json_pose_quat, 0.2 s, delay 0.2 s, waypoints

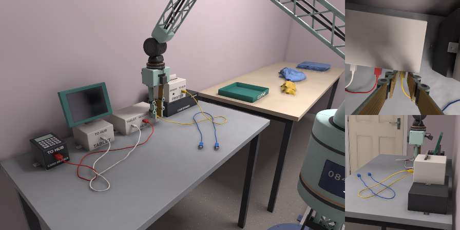R 226 -815 887, 0 0 -100, -100 -1 0, 31. Camera 1011 -2 1358, -69 -61 -39, -67 74 1
{"arm": {"position": [0.226, -0.815, 0.887], "rotation": [0.001, 0.711, -0.704, -0.001], "gripper": 0.031}}

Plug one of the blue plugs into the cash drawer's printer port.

{"arm": {"position": [0.226, -0.804, 0.895], "rotation": [-0.001, 0.710, -0.704, 0.000]}}
